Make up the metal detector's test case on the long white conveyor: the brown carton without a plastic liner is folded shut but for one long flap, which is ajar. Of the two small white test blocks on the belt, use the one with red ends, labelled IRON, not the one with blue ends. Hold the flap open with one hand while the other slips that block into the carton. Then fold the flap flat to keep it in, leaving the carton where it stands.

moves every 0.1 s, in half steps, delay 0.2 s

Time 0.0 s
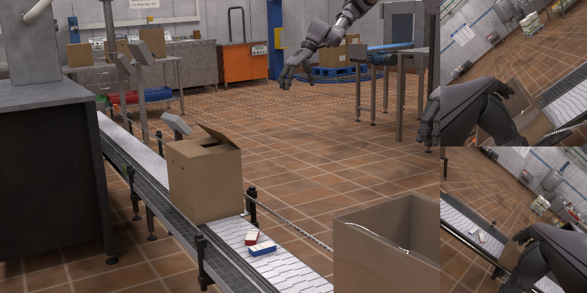C516 R571574710500600500409500458096t515488623i526605624m505606625r484606622l460602603e645505782 L615574499500600500591500542096t515512623i526395624m505394625r484394622l460398603e699549555

hold
B500498500
B501493498
B503486496
B504478494
B505471493
B506464492
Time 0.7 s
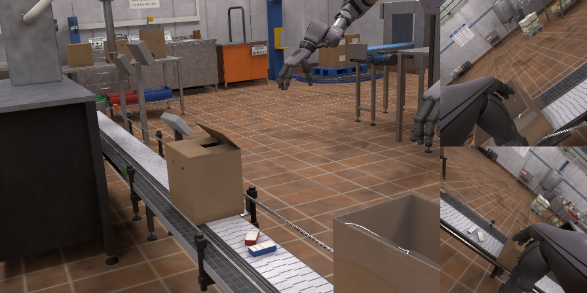C516 R569574715500600500409500458096t515488623i526605624m505606625r484606622l460602603e644505785 L612574503500600500591500542096t515512623i526395624m505394625r484394622l460398603e697549558

B507458490
B508452488
B509448487
B510444486
B511438485
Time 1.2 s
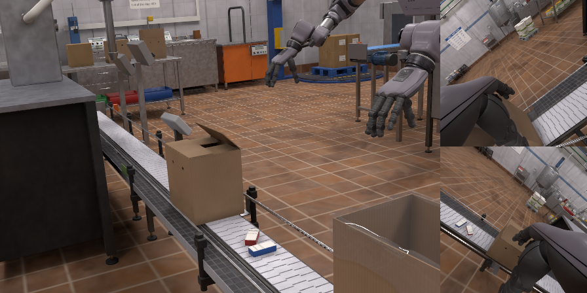C516 R559574739500600500408500462096t515488623i526605624m505606625r484606622l460602603e637505804 L593574526500600500592500538096t515512623i526395624m505394625r484394622l460398603e682549575

B511435484
B509433484
B507431483
B506428483
B507429483
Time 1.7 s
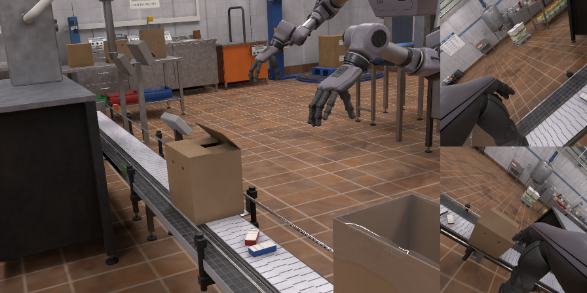C516 R545574776500600500405500467096t515488623i526605624m505606625r484606622l460602603e626505836 L567573561500600500595500533096t515512623i526395624m505394625r484394622l460398603e658549605

B508430483
B509431483
B509433483
B510435484
B510439485
